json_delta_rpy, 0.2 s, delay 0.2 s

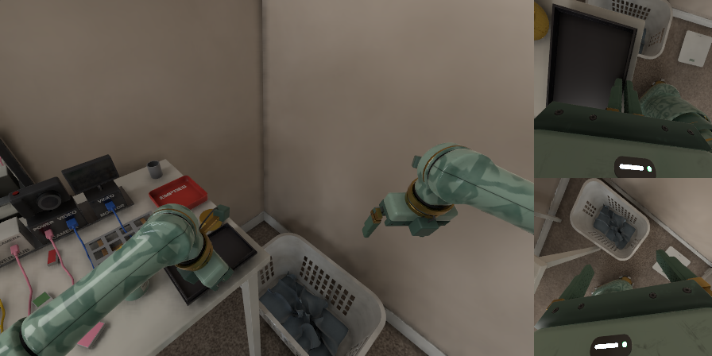R 459 -374 114, 26 -6 -96, -23 -97 0, 110. L 500 -4 39, 18 -32 -93, -88 -47 -1, 6. Base. Camera 185 -21 542, 76 -19 -62, -25 -97 0

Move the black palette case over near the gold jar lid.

{"left": {"position": {"x": -0.8, "y": -0.2, "z": -3.2}, "grip": 0.00}}
